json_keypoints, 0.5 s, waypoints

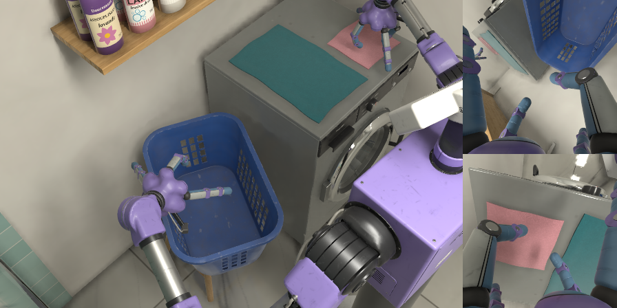R 616 -618 932, 5 -5 -100, 48 88 -2, 69, tips 0 -45 179, 146 0 157, 0 44 179, -146 0 157. L 582 269 999, 41 -71 -57, -29 49 -82, 59, tips 0 39 179, 144 0 160, 0 -39 179, -144 0 160. Camera -157 644 2226, 47 -35 -81, -65 -76 -5
{"right": {"points": [609.6, -611.8, 1052.1, 594.5, -656.7, 933.1, 637.4, -578.5, 931.6], "thumb": [0.0, -44.8, 178.7], "index": [146.0, 0.0, 157.4], "middle": [0.0, 44.0, 178.5], "ring": [-146.0, 0.0, 157.4]}, "left": {"points": [532.7, 354.5, 1068.1, 570.3, 288.8, 966.8, 593.2, 249.6, 1031.9], "thumb": [0.0, 39.5, 178.9], "index": [143.6, 0.0, 159.8], "middle": [0.0, -39.5, 178.7], "ring": [-143.6, 0.0, 159.8]}}

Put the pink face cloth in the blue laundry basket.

{"right": {"points": [622.0, -618.9, 1038.4, 600.2, -658.0, 918.4, 644.3, -580.0, 918.4], "thumb": [0.0, -44.9, 178.7], "index": [146.7, 0.0, 157.5], "middle": [0.0, 44.3, 178.3], "ring": [-146.7, 0.0, 157.5]}, "left": {"points": [532.8, 354.7, 1067.9, 570.4, 288.9, 966.9, 593.2, 249.8, 1031.7], "index": [146.5, 0.0, 157.0], "middle": [0.0, -39.8, 178.8], "ring": [-146.4, 0.0, 157.0]}}
